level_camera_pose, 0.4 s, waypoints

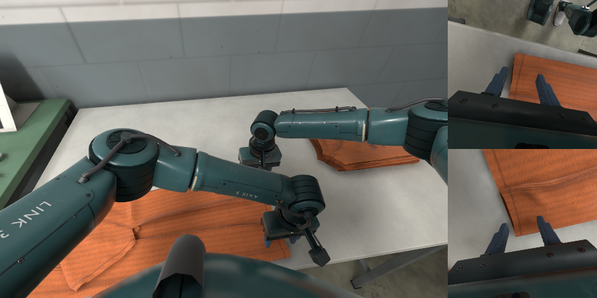R 98 534 393, -2 100 -1, -99 -2 -15, 55. L 141 536 201, -1 100 0, -99 -1 -14, 55. Base. Head -9 46. Camera 1373, 0 72 70, 100 0 0
R525633348498600499401498485055 L535634300499600500401499486055 B500500500 E500500

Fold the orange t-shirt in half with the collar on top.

R525639348494600499401494486055 L535639300495600499401495486055 E500501
